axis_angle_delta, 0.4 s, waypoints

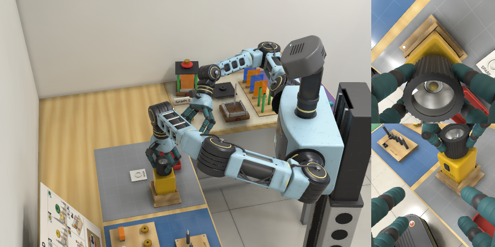R 400 -159 203, 22 74 -64, 86 -46 -24, 57, tips 19 -37 131, 19 37 131, -19 36 131, -19 -36 131. L 508 -29 151, 0 1 -100, 88 -48 0, 35, tips 19 26 130, 19 -25 130, -19 -26 131, -19 28 131. Base. Camera 379 1243 1302, 3 -79 -61, -100 -3 -1

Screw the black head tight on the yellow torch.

right position: 0.0 -0.1 0.0; gripper: 5.7; thumb: 0.0 0.0 0.0; index: 0.0 0.0 0.0; middle: 0.0 0.1 0.0; ring: 0.0 0.0 0.0
left position: -0.1 -0.1 0.0; rotation: 0.00 0.00 -1.00 61.9; gripper: 1.9; thumb: -0.1 -1.5 -0.4; index: 0.0 2.3 -0.8; middle: 0.0 2.4 -0.8; ring: 0.0 -2.4 -0.8
base: 0.0 0.0 0.0
